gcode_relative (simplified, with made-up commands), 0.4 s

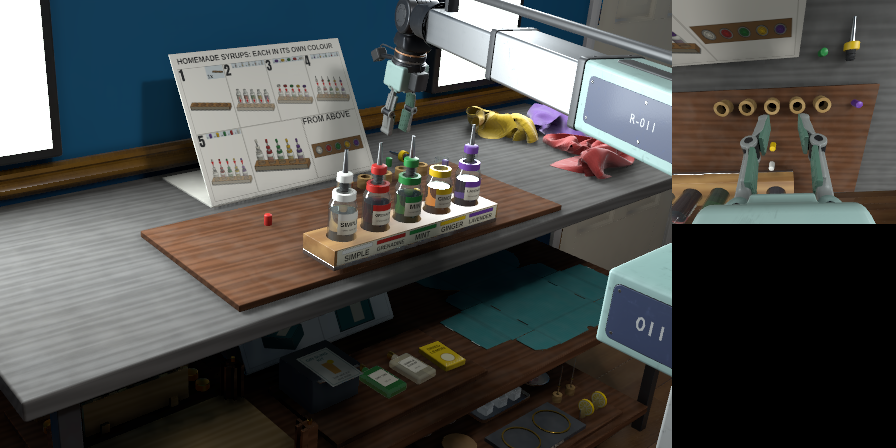R -246 -867 131, 0 -15 -99, -100 3 0, 36. Base. Camera 900 277 588, -60 -69 -39, -77 64 5

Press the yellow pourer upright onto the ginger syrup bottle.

G91 G1 X-79.0 Y-53.0 Z-40.5 A-1.8 B0.1 C0.1 S36.1
